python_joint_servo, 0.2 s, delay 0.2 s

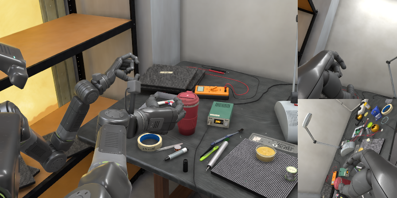R joints 137 38 -104 123 -141 46 9, 534 25 1110, 35 93 -6, 88 -36 -31, 38, tips 15 21 124, 24 73 126, 6 74 125, -10 40 67, -21 39 60. L joints 28 27 21 129 2 -49 65, 550 430 1040, 98 -7 -20, -19 -71 -67, 26, tips 16 -17 109, 16 -73 108, 6 -43 74, -10 -40 66, -21 -39 59. Torso joints 153. Camera 304 -763 1546, 20 86 -46, 97 -25 -4
right.servo_j([2.388, 0.672, -1.818, 2.147, -2.461, 0.801, 0.160])
right.gripper.move(0.038)
right.move_thumb(0.015, 0.021, 0.124)
right.move_index(0.024, 0.073, 0.126)
right.move_middle(0.006, 0.074, 0.125)
right.move_ring(-0.010, 0.040, 0.067)
right.move_little(-0.021, 0.039, 0.060)
left.servo_j([0.496, 0.472, 0.364, 2.245, 0.034, -0.862, 1.129])
left.gripper.move(0.026)
left.move_thumb(0.016, -0.017, 0.109)
left.move_index(0.016, -0.073, 0.108)
left.move_middle(0.006, -0.043, 0.074)
left.move_ring(-0.010, -0.040, 0.066)
left.move_little(-0.021, -0.039, 0.059)
torso.move(0.153)

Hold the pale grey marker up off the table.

right.servo_j([2.440, 0.792, -1.881, 2.083, -2.075, 0.496, -0.009])
right.gripper.move(0.022)
right.move_thumb(0.016, 0.029, 0.122)
right.move_index(0.023, 0.068, 0.125)
right.move_middle(0.007, 0.068, 0.124)
right.move_ring(-0.010, 0.040, 0.065)
right.move_little(-0.021, 0.039, 0.058)
left.servo_j([0.563, 0.608, 0.160, 2.096, 0.067, -0.822, 0.997])
left.gripper.move(0.024)
left.move_thumb(0.017, -0.020, 0.106)
left.move_index(0.016, -0.072, 0.108)
left.move_middle(0.006, -0.044, 0.074)
left.move_ring(-0.011, -0.040, 0.066)
torso.move(0.152)
